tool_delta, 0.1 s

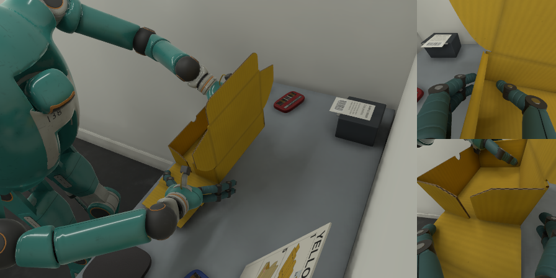R -82 718 641, 30 43 85, 94 0 -33, 126, tips 0 -93 134, 12 91 135, -12 91 135. L 69 657 802, 74 49 -45, -53 4 -84, 34, tips 0 26 145, 12 -24 147, -12 -25 147. Base. Camera 759, -6 67 74, 100 8 0

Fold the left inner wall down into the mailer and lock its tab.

R507500474499499500500t500516507i500488506m500487507 L478501512500500500499t500500500i500500500m500501500 B500500500
